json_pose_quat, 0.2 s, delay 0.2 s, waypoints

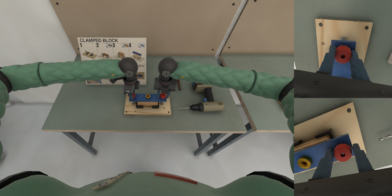R 598 -92 883, -1 0 -100, -13 -99 0, 41. L 600 84 884, 0 0 -100, 99 -17 0, 30. Base. Head 0 54. Camera 136 0 1513, 58 0 -82, 0 -100 0
{"right": {"position": [0.598, -0.092, 0.883], "rotation": [0.001, -0.998, 0.064, 0.004], "gripper": 0.041}, "left": {"position": [0.600, 0.084, 0.884], "rotation": [0.000, 0.765, 0.644, 0.000], "gripper": 0.030}, "base": [0.000, 0.000, 0.000], "head": [0.001, 0.948]}

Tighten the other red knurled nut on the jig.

{"right": {"rotation": [0.002, -0.940, 0.341, 0.005], "gripper": 0.017}, "left": {"position": [0.600, 0.084, 0.885], "rotation": [0.002, 0.912, 0.410, 0.002], "gripper": 0.017}, "base": [0.000, 0.000, 0.001], "head": [0.018, 0.935]}
